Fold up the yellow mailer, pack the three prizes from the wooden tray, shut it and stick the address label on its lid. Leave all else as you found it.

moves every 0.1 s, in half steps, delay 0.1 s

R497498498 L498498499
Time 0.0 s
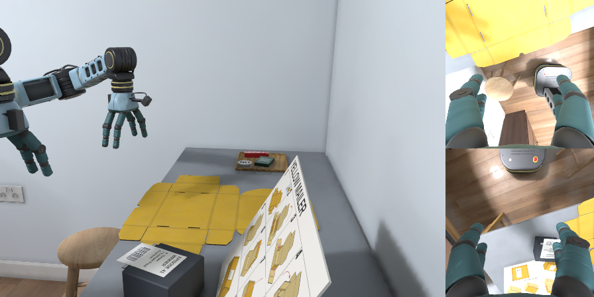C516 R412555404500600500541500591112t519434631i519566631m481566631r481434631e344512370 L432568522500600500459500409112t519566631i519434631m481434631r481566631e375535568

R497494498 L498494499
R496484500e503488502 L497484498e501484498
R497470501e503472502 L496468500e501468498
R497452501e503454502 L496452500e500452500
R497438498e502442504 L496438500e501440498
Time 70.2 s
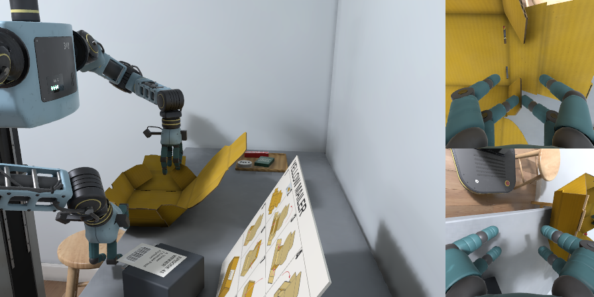C516 R443608445503580560504440580060t519462620i519538620m481537620r481462620e384535370 L461601554500600500505500600060t519538631i519462631m481492626r481508627e411535612

hold
R499492528507500500500 L488502497
R500486557513500499500 L475504494
R502480579518500497500 L466508490
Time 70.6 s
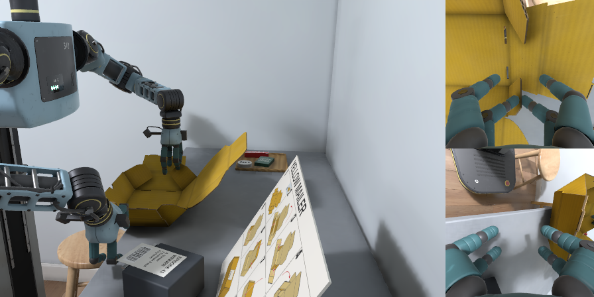C516 R443607447503579561504439579060t519462620i519538620m481537620r481462620e384537371 L460601554500600500505500600060t519538631i519462631m481492626r481508627e411535612

R501476588520500498500 L463510491
R501476588517500499500 L464514489
R501476584514500500500 L464518489
R502476579 L467520489
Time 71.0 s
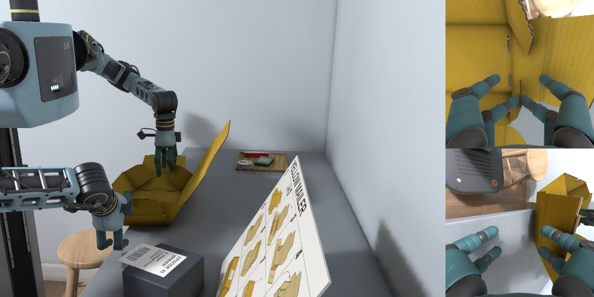C516 R443604459503573568504432573060t519462620i519538620m481537620r481462620e384544375 L456602553501600500505500600060t519538631i519462631m481493626r481507627e410535612

R503478570 L469522490
R501484550 L470524488
R501490529501500498500 L471524489
L479520492
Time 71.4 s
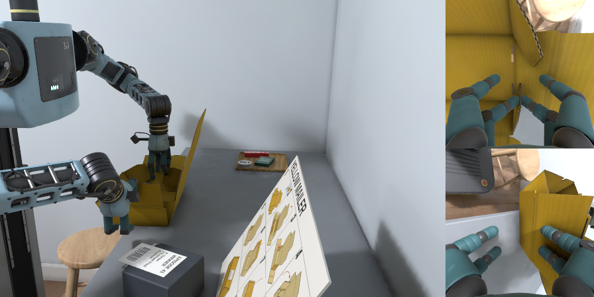C516 R444601471503571570503429571060t519462620i519538620m481537620r481462620e386552381 L450606551501600500505500600060t519538631i519462631m481493625r481507627e408536612

hold
hold
Ri500501500
hold
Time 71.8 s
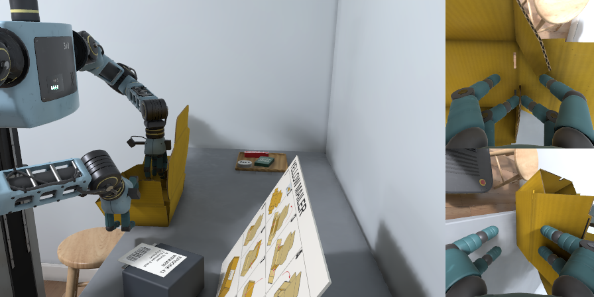C516 R444600472504571571503429571060t519462620i519538620m481537620r481462620e386552381 L448608550500600500505500600060t519538631i519462631m481493625r481507627e408536612

hold
Lt500482500i500511500
Lt500484501
Lt500480497i500514498
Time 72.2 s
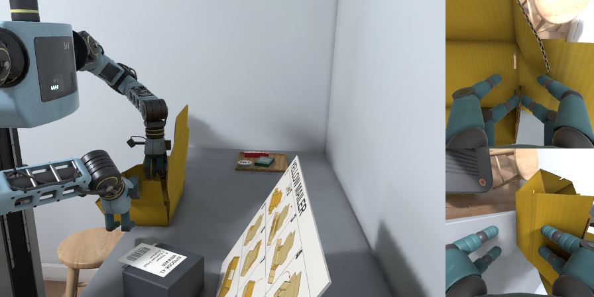C516 R444601472504571571503429571060t519462620i519538620m481537620r481462620e386552381 L448608550500600500505500600048t519530632i519466631m481493625r481507627e408536612

Lt500480495i500514497
Lt500481495i500514497
Lt500484496i500513496
Lt500486496i500513495
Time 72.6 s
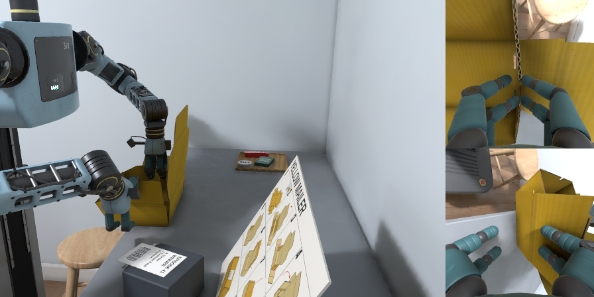C516 R444601472504571571503429571060t519462620i519538620m481537620r481462620e386552381 L448608550500600500505500600008t519507628i519482629m481493625r481507627e408536612

Lt500486495i500513495
hold
Lt500490495i500512494
Lt500487492i500513494
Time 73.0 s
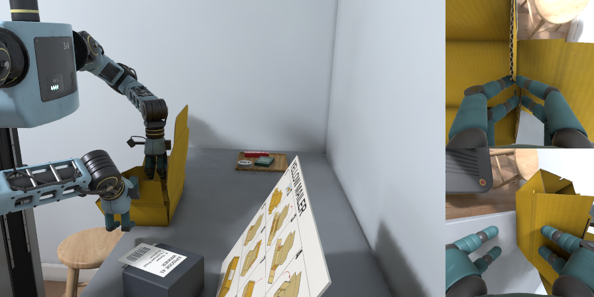C516 R444601472504571571503429571060t519462620i519538620m481537620r481462620e386552381 L448608550500600500505500600000t519499627i519485628m481493625r481507627e408536612

Lt500485489
Lt500483486i500514494
Lt500482485
Lt500482484
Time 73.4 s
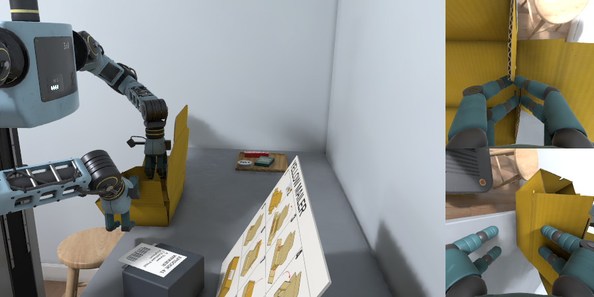C516 R444601472504571571503429571060t519462620i519538620m481537620r481462620e386552381 L448608550500600500505500600000t519496625i519483628m481493625r481507627e408536612

hold
hold
L503510492
L508520484
